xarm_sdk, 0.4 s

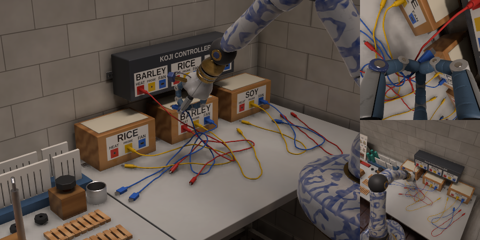R 627 144 970, 59 9 -80, 47 -85 24, 1, tips 0 -9 133, 5 3 130, -8 6 133. Base. Camera -500 1107 1548, 70 -60 -38, -65 -76 -1
arm.set_servo_cartesian([626.7, 143.5, 970.1, 163.0, -33.0, 38.4])
arm.set_gripper_position(3)
arm.move_thumb(0.0, -8.9, 132.8)
arm.move_index(5.1, 3.2, 130.2)
arm.move_middle(-7.9, 5.9, 133.0)
base.move(0.0, 0.0, 0.0)

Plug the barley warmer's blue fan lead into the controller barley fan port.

arm.set_servo_cartesian([697.9, 104.0, 1004.1, 163.5, -35.8, 34.4])
arm.set_gripper_position(0)
arm.move_thumb(0.0, 0.9, 125.3)
arm.move_index(-4.7, -2.7, 122.8)
arm.move_middle(5.0, -3.1, 121.6)
